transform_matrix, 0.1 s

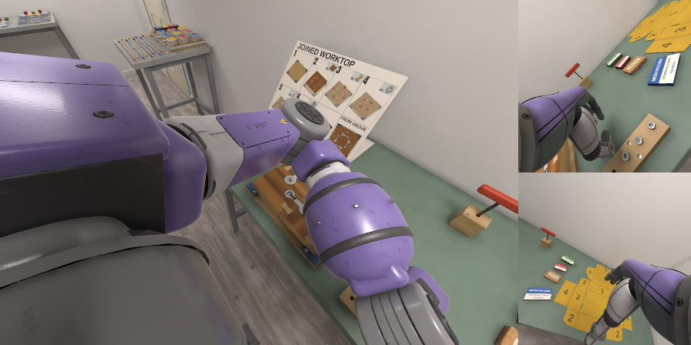R 277 -417 400, 0 0 -100, 99 -17 0, 96, tips 15 -12 123, 21 106 124, 4 106 125, -13 107 122. L 354 -44 66, 10 6 -99, -96 27 -8, 12, tips 17 -28 106, 17 -66 108, 6 -44 74, -10 -40 66. Base. Head 53 49. Camera 115 62 504, 39 52 -76, 80 -60 0
right matrix: 0.172 0.985 -0.003 0.277 0.985 -0.172 -0.002 -0.417 -0.003 -0.002 -1.000 0.400; gripper: 0.096; thumb: 0.015 -0.012 0.123; index: 0.021 0.106 0.124; middle: 0.004 0.106 0.125; ring: -0.013 0.107 0.122
left matrix: -0.260 -0.961 0.097 0.354 -0.962 0.266 0.064 -0.044 -0.088 -0.077 -0.993 0.066; gripper: 0.012; thumb: 0.017 -0.028 0.106; index: 0.017 -0.066 0.108; middle: 0.006 -0.044 0.074; ring: -0.010 -0.040 0.066
base: 0.000 0.000 0.000
head: 0.927 0.856

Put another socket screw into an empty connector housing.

right matrix: 0.171 0.985 -0.001 0.277 0.985 -0.171 -0.001 -0.417 -0.001 -0.001 -1.000 0.400
left matrix: -0.262 -0.960 0.098 0.326 -0.961 0.269 0.063 -0.090 -0.086 -0.078 -0.993 0.061; thumb: 0.017 -0.027 0.107; middle: 0.006 -0.044 0.075
head: 0.925 0.856
